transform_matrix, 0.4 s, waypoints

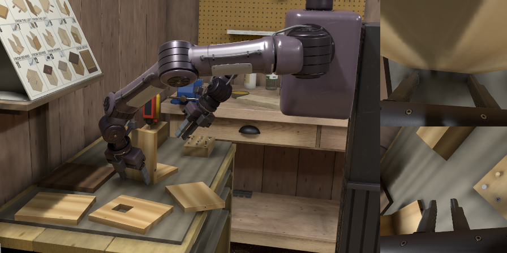R 477 -228 104, 60 2 -80, -54 -73 -43, 22. L 563 24 28, -16 -47 -87, -95 30 0, 80. Base. Camera 81 1446 595, 21 -94 -26, -98 -22 2
right matrix: 0.586 -0.539 0.604 0.477 -0.687 -0.727 0.017 -0.228 0.430 -0.425 -0.797 0.104; gripper: 0.022
left matrix: -0.261 -0.953 -0.156 0.563 -0.826 0.304 -0.474 0.024 0.499 0.005 -0.867 0.028; gripper: 0.080
base: 0.000 0.000 0.000

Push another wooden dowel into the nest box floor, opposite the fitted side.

right matrix: 0.582 -0.173 0.795 0.450 -0.361 -0.930 0.062 -0.272 0.729 -0.323 -0.603 0.104
left matrix: -0.261 -0.953 -0.155 0.563 -0.827 0.304 -0.474 0.024 0.498 0.004 -0.867 0.028
